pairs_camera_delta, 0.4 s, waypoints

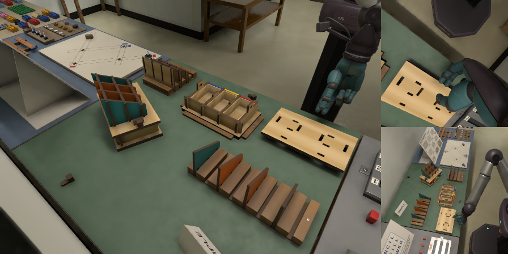R 361 -55 655, -47 88 4, 43 19 88, 22, tips 14 28 124, 23 65 125, 7 65 125, -10 40 66, -21 39 59. Base. Camera 1277, -2 -72 -69

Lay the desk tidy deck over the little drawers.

position x=+1 y=+33 z=+25 rotation rx=+0.4 ry=+0.2 rz=-0.6 thumb thumb_x=+0 thumb_y=+0 thumb_z=+0 ring ring_x=+0 ring_y=+0 ring_z=+0 little little_x=-1 little_y=+0 little_z=-1 | base forward=+0 left=+0 turn_left=+0.0
